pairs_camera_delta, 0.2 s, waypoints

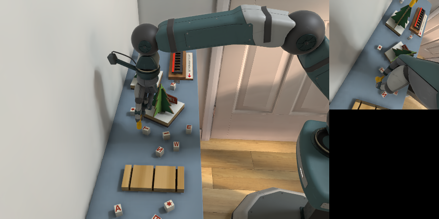R -72 19 814, -21 97 12, 26 -6 96, 7, tips 15 30 125, 15 59 126, 6 44 67. Base. Camera 660, -1 -74 -67

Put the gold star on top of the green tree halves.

position x=+15 y=-50 z=+4 rotation rx=+0.7 ry=-18.9 rz=-16.3 grip=-7 thumb thumb_x=+0 thumb_y=+8 thumb_z=-2 index index_x=+1 index_y=-8 index_z=-2 middle middle_x=+0 middle_y=+0 middle_z=+0 | base forward=+1 left=+0 turn_left=+0.0
